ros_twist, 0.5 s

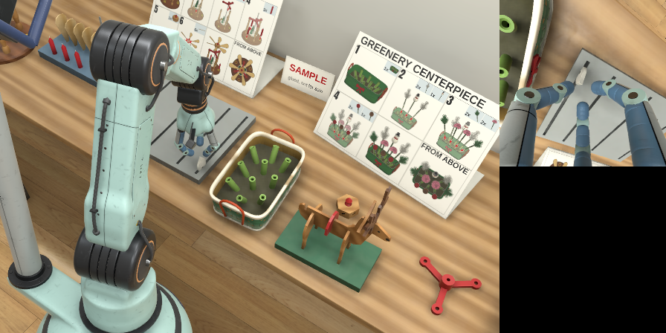R 358 112 89, 0 0 -100, 1 100 0, 27, tips 0 -22 146, 18 11 147, -18 11 147. Base. Camera -354 -501 1161, 53 34 -78, 55 -84 0

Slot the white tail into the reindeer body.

twist: {linear: {x: -0.002, y: -0.001, z: -0.073}, angular: {x: 0.00, y: 0.00, z: 0.00}}
gripper: {position: 0.030}
thumb: {thumb_x: 0.000, thumb_y: 0.000, thumb_z: 0.000}
index: {index_x: 0.000, index_y: 0.000, index_z: 0.000}
middle: {middle_x: 0.000, middle_y: 0.000, middle_z: 0.000}
cmd_vel: {linear: {x: 0.000, y: 0.000}, angular: {z: 0.000}}
